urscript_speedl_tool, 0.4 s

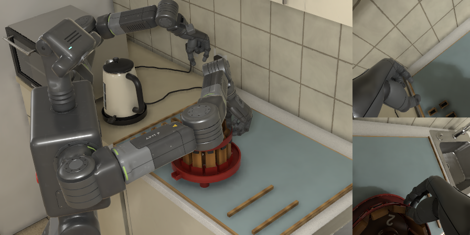R 111 1027 1532, -28 96 8, 94 29 -17, 0, tips 14 37 124, 24 51 125, 5 53 124, -10 43 56, -22 42 51. L 17 910 1797, 0 100 0, -82 0 -57, 17, tips 15 -24 124, 15 -69 125, 6 -43 74, -10 -40 66, -22 -40 59. Base. Camera 1186, -4 53 84, 100 7 0

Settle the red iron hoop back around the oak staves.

speedl(in_tool([0.000, 0.000, 0.000, 0.00, 0.00, 0.00]), a=5) # right
rq_move(224) # right
set_thumb([0.002, -0.016, 0.000]) # right
set_index([0.000, 0.021, 0.001]) # right
set_middle([0.001, 0.019, 0.001]) # right
set_ring([0.000, -0.004, 0.006]) # right
set_little([-0.001, -0.001, 0.006]) # right
speedl(in_tool([0.000, 0.000, 0.000, 0.00, 0.00, 0.00]), a=5) # left
rq_move(211) # left
set_thumb([0.000, 0.000, 0.000]) # left
set_index([0.000, 0.000, 0.000]) # left
set_middle([0.000, 0.000, 0.000]) # left
set_ring([0.000, 0.000, 0.000]) # left
set_little([0.000, 0.000, 0.000]) # left
set_base([0.000, 0.000, 0.000])
